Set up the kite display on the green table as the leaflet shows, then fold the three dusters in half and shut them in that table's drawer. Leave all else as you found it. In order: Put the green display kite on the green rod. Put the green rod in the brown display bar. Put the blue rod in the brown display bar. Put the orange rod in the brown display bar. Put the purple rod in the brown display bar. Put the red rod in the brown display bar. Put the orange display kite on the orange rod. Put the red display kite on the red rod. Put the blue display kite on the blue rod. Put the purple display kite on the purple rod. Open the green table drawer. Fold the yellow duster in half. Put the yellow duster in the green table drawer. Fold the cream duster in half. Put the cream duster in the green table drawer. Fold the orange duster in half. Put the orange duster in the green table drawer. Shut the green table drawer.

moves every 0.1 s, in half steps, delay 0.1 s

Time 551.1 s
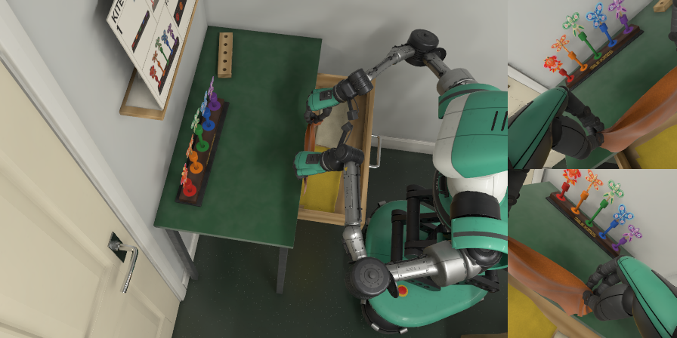C563 R541846471495600499400495507000t521547621i523562624m505540622r490543556l478542551e627824527 L530846424496600504597505476000t515469624i524455624m507455625r490457556l478458551e562807332

hold
hold
hold
hold
hold
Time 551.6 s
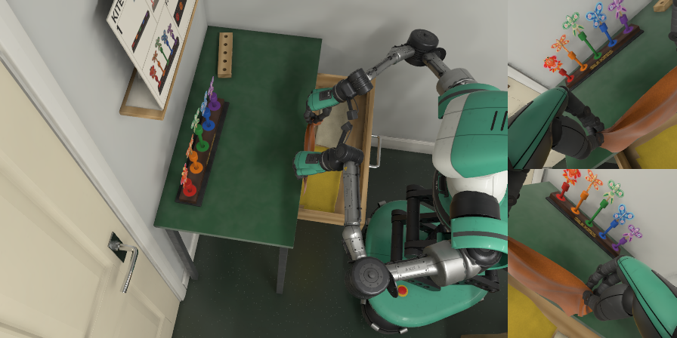C563 R541846471495600499400495507000t521547621i523562624m505540622r490543556l478542551e627824527 L530846424496600504597505476000t515469624i524455624m507455625r490457556l478458551e562806332

hold
hold
hold
hold
hold
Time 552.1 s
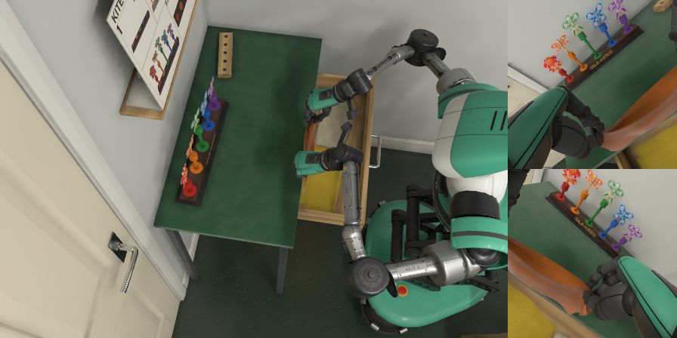C563 R541846471495600499400495507000t521548621i523562624m505539621r490543556l478542551e627824527 L530846425496600504597505476000t515469624i524455624m507455625r490457556l478458551e562806332

Rm500499499
hold
hold
hold
hold
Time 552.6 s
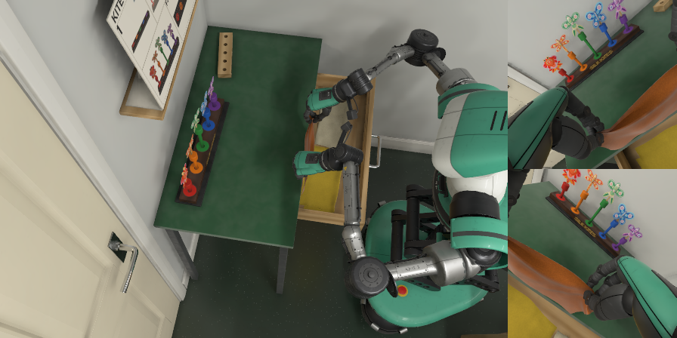C563 R541846471495600499400495507000t520548620i522562624m505538620r490543556l478542551e627824527 L530846425496600504597505476000t515469624i524455624m507455625r490457556l478458551e562807332

hold
hold
hold
hold
hold
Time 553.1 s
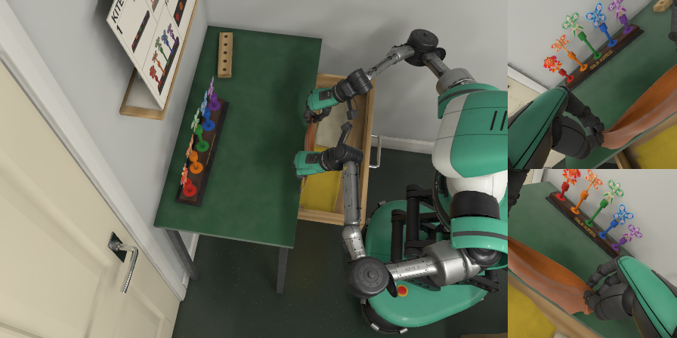C563 R541846471495600499400495507000t520548620i522562624m505538620r490543556l478542551e627824527 L530846425496600504597505476000t515469624i524455624m507455625r490457556l478458551e562807332

hold
hold
hold
hold
hold
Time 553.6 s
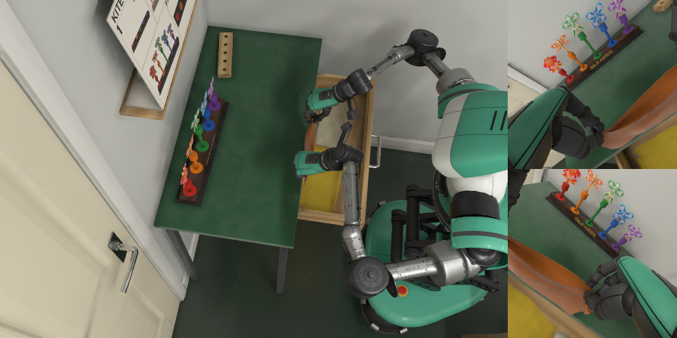C563 R541846471495600499400495507000t520548620i522562624m505538620r490543556l478542551e627824527 L530846425496600504597505476000t515469624i524455624m507455625r490457556l478458551e562807332

hold
hold
R506506500501500502500 L506506500501500502500
R514512498 L514512498
R523520497500500504500 L522520495500502504500
R524528496500500506500 L524526496500502506500
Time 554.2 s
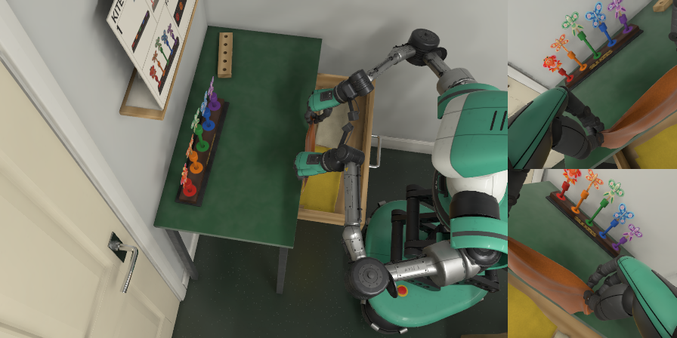C563 R542847471494600499400494507000t520548620i522562624m505538620r490543556l478542551e629824527 L531847424495600504597506476000t515469624i524455624m507455625r490457556l478458551e562807331

R520534496500500504500 L520534496500500504500
R512538497499500503500 L510540498499500503500
R506540500499500503500 L506542498501500502500
R504542500502500504500 L504540498502500504500
R502542499 L504540498e502514499
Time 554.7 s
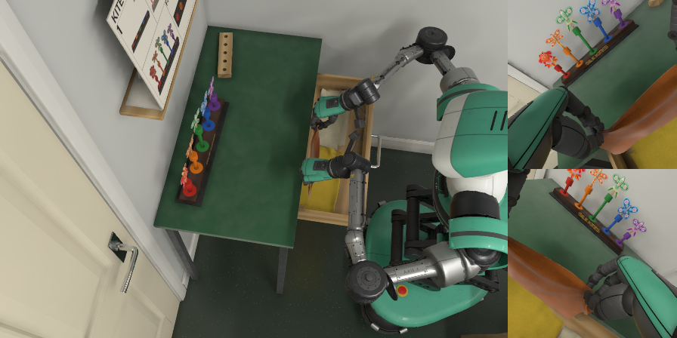C563 R546855470491600499401491507000t520548620i522562624m505538620r490543556l478542551e636824529 L535855424491600504596509475000t515469624i524455624m507455625r490457556l478458551e563812330

R500540500500500504500 L503540501502500504500e500512500
R500540500 L500540500502500504500
R501542502500500504500 L498540501502500504500
R498532501 L498530501
R500522500 L500524500501500502500
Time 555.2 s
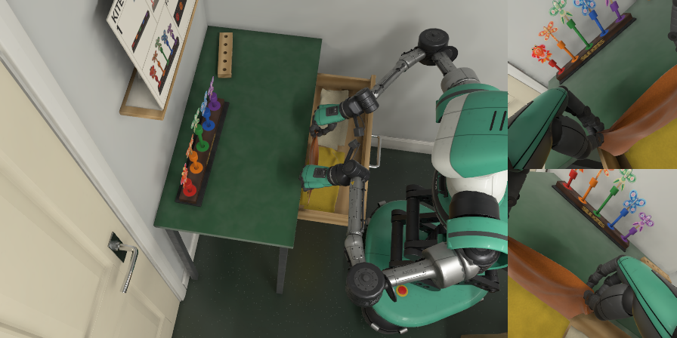C563 R546867470487599499401487507000t520549620i522562624m505538620r490543556l478542551e639827529 L535867424488599505596513475000t515469624i524455624m507455625r490457556l478458551e563816330

R500512500501500502500 L500512500
hold
hold
hold
hold
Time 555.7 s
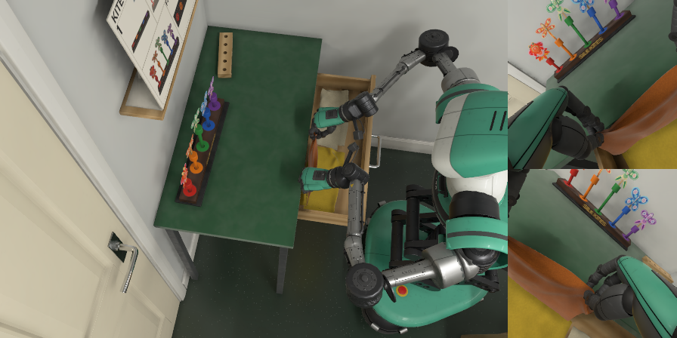C563 R546871471486599499401486507000t520549620i522562624m505538620r490543556l478542551e639828529 L535871424487599505596514475000t515469624i524455624m507455625r490457556l478458551e563818330

hold
hold
hold
hold
hold
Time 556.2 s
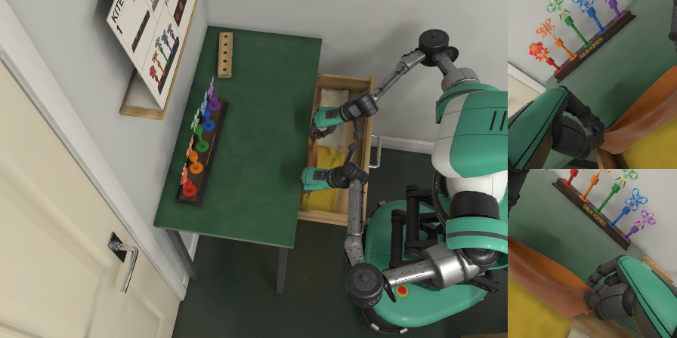C563 R546871471486599499401486507000t520549620i522562624m505538620r490543556l478542551e639828529 L535870424487599505596514475000t515469624i524455624m507455625r490457556l478458551e563818330

hold
R504506498 L506506498
R509512496 L509514496501500502500
R513522495499502503500 L513524495500500504500
R517528495 L517528495
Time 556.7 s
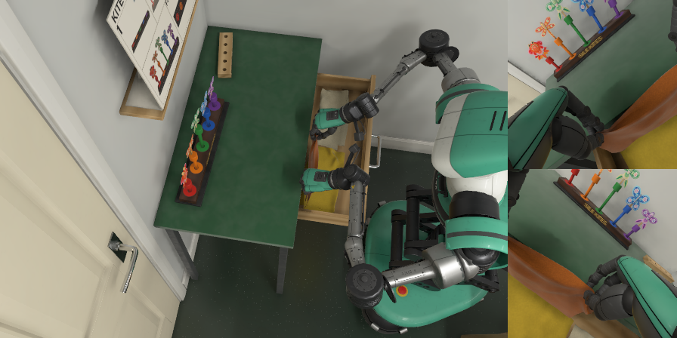C563 R547872470486599499401486507000t520549620i522562624m505538620r490543556l478542551e640828529 L536872423486599505596515475000t515469624i524455624m507455625r490457556l478458551e563819329

R522530495501500502500 L522528495501500502500
R524528496501500502500 L524528496501500502500e504510498
R526526496 L526528494501500502500e504512498
R526524494501500502500 L526524496501500502500e502512499
R528528495501500502500 L527526493501500502500e503514501
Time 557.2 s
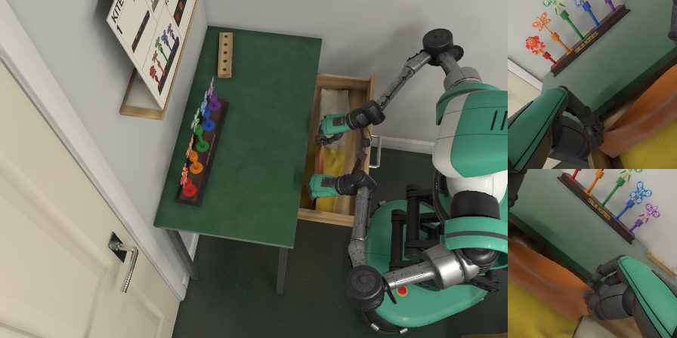C563 R553880469484599499402484508000t520549620i522562624m505538620r490543556l478542551e644827529 L542880422484599506596517476000t515469624i524455624m507455625r490457556l478458551e564822329

R526526496 L526524496
R526524496 L526526496
R526526496 L526528496
R526526496 L526528494
R526526494 L526526494
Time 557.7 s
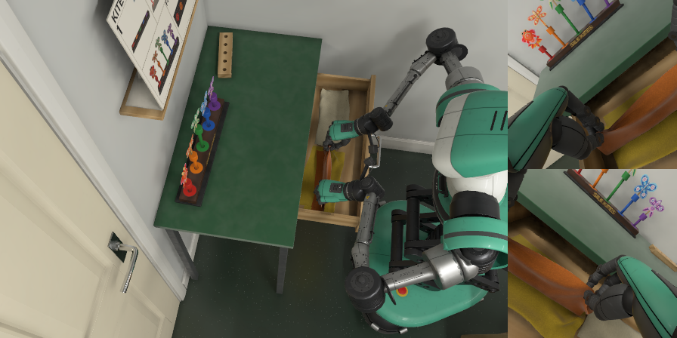C563 R560886468483599500402483508000t520549620i522562624m505538620r490543556l478542551e647827530 L548886421484598506595517476000t515469624i524455624m507455625r490457556l478458551e565827329

R526526494 L526526496
R524528496 L526526496
R524528496 L524528496
R524526496 L522526495e502512506
R520522496 L520522496e500508506
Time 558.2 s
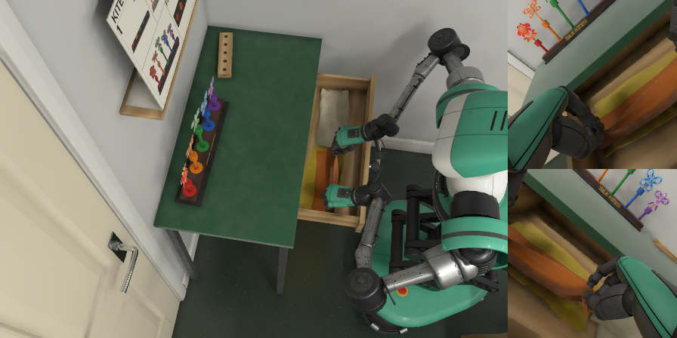C563 R567894466483599499402483508000t520549620i522562624m505538620r490543556l478542551e650827530 L555895420484598506595517475000t515469624i524455624m507455625r490457556l478458551e566832330

R514516497 L514514497
L508508499
R503502501
hold
hold
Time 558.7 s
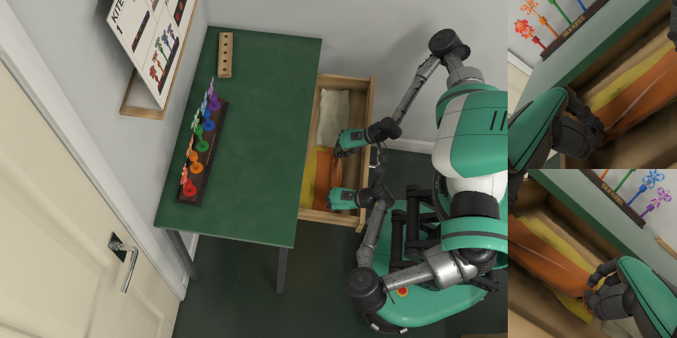C563 R569897466483599499402483508000t520549620i522562624m505538620r490543556l478542551e651828530 L558897419484598506595517476000t515469624i524455624m507455625r490457556l478458551e567833331

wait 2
R504500500499500498500 L504502500499500498500
R508502499500500494500 L506504500498500494500
R511504500499500492500 L509504501499500492500
R509504501499500492500 L509502501499500492500
R509504501501500491500 L509504501496500491500
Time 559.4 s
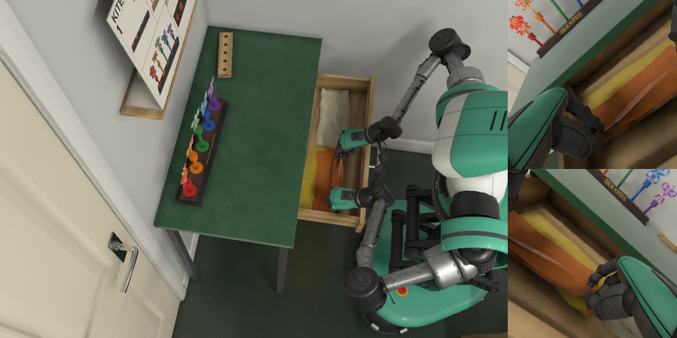C563 R571898466487599499401488508000t520549620i522562624m505538620r490543556l478542551e651827530 L559898419488599505596513475000t515469624i524455624m507455625r490457556l478458551e567834331

R509504501501500491500 L509504501496500491500
R509504501499498492500 L509504501499500492500
R509504501499500492500 L509504501499500492500
R508504499499500492500 L509504501499500492500
R508506499499500492500 L508506499498500490500
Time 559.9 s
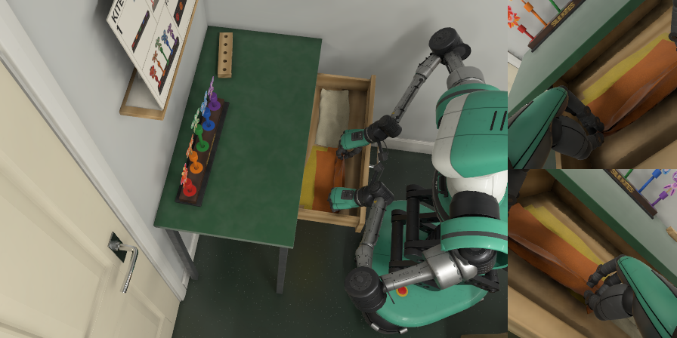C563 R574899466495600498400495508000t520549620i522562624m505538620r490543556l478542551e651827530 L562899420495600503597505475000t515469624i524455624m507455625r490457556l478458551e567834331

R508506499501500491500 L508508499496500491500
R508506499501500491500 L508506499496500491500
R507506501499500492500 L509506501499500492500
R507508501499500492500 L506506500499500492500
R508508499500500489500 L506508500499500492500e497496503
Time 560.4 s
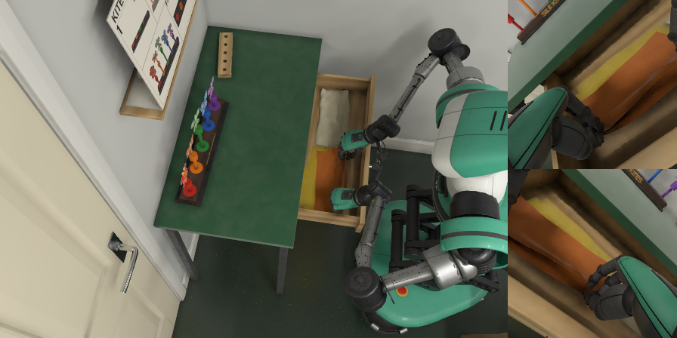C563 R576901466503600498400503508000t520549620i522563624m505538620r490543556l478542551e650828530 L565901419504600501597497475000t515469624i524455624m507455625r490457556l478458551e567835331

R508506499500500489500 L508506499497500493500e497494503
L506504500498500494500
hold
R502500499
hold
hold
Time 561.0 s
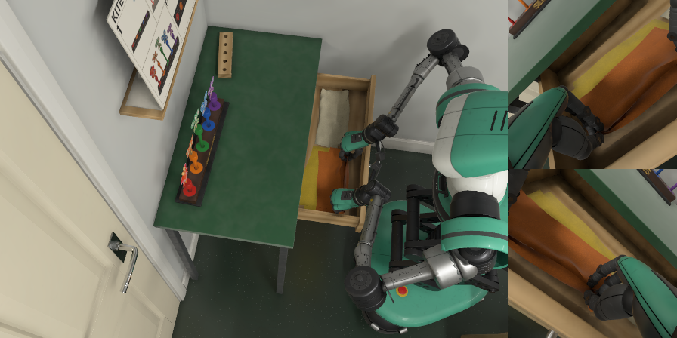C563 R577902466508600498401508508000t520549620i522563624m505538620r490543556l478542551e649828530 L566902419509600500597492475000t515469624i524455624m507455625r490457556l478458551e567834332

Rt497501499i500497499m500504501r500500501l500500501 L497498499499500498500t501485495i498502499m499502497r500500502l500501501
R498500501499500498500t496490502i501500500m501517504r500497503l501497503 Lt500495499i501490502m499491500r500501504l501501504
Rt496481504i501503501m501524505r500498506l501498505 L498500501499500498500t500502500i501482502m500482501r500502508l500501505
R496498502499500498500t496479504m501520503l500499504 L498500501499500498500t500505500i501480501m500481501r500501505l500501504
R496498502499500498500t498487503m501514502r500500503l500500503 L498498501499500498500i500485499m499487501
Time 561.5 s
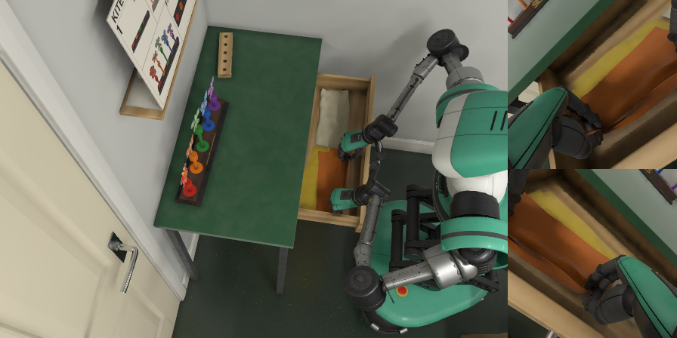C563 R577902466509600497401509508009t516536623i523564625m506556624r490540561l479539555e649828530 L566902419510600499596490475009t515467624i524444626m507442625r490459562l478460555e567834332

R497500499500500496500t499495501r500500502 L496498500501500497500i500493499m499495500r500500502l500500502
R497500499r500500502l500500502 L496498500500500496500
R498498501499500498500r500500502 Lr500500502l501500502
R498492501r500500502l500500502 L498494501r500500502
R500486500r500500502 L500486500l501501502
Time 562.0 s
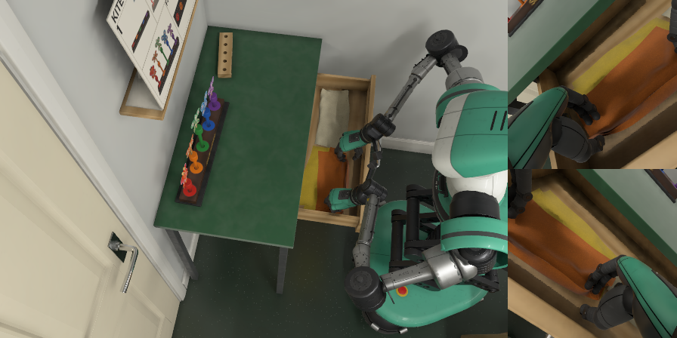C563 R577902466512599497401512508023t515528625i524565625m506566625r490541564l478539558e648829529 L565902419512599499596488475024t515473624i524434625m506434625r490459565l478460558e567834331

R500478500l501500501 L500478500r500501501
R500472500l501500501 L500472500
R498470501 L498470501
R496470502 L496470502
R494470502501500502500 L494470502
